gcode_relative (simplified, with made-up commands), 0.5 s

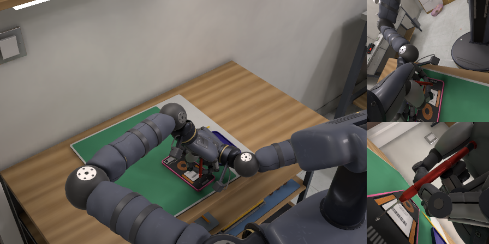R 609 68 836, 73 25 -64, 46 51 73, 0, tips 35 65 102, 21 42 64, 5 40 64, -10 38 59, -22 38 55. L 476 75 851, 10 8 -99, 43 90 11, 0, tips 18 -37 106, 19 -57 107, 6 -44 64, -10 -42 58, -22 -41 52. Base. Camera -283 470 1796, 69 -31 -66, -39 -92 2

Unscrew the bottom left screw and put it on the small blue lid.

T2 G91 G1 X1.3 Y-0.5 Z0.4 A-0.1 B-0.1 C0.5 S0.0
T2 M100 (thumb) 0.2 1.2 0.9
T2 M100 (index) -0.7 -1.0 0.5
T2 M100 (middle) 0.0 0.0 1.9
T2 M100 (ring) 0.1 0.1 1.2
